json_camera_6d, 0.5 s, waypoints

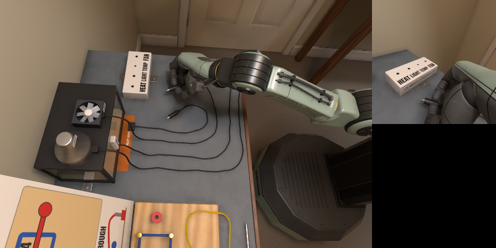R -31 -104 681, -46 46 76, -35 -88 32, 0, tips 23 41 129, 25 67 131, 8 53 81, -13 50 72. Camera 1423, 8 -42 -90
{"arm": {"position": [-0.031, -0.104, 0.681], "rotation": [-0.818, 0.124, -0.562, -0.352, -0.880, 0.318], "gripper": 0.000, "thumb": [0.023, 0.041, 0.129], "index": [0.025, 0.067, 0.131], "middle": [0.008, 0.053, 0.081], "ring": [-0.013, 0.050, 0.072]}}

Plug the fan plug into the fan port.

{"arm": {"position": [-0.045, -0.155, 0.628], "rotation": [-0.614, 0.688, -0.388, -0.678, -0.711, -0.187], "gripper": 0.000, "thumb": [0.024, 0.049, 0.125], "index": [0.026, 0.060, 0.128], "middle": [0.008, 0.054, 0.076], "ring": [-0.014, 0.052, 0.068]}}
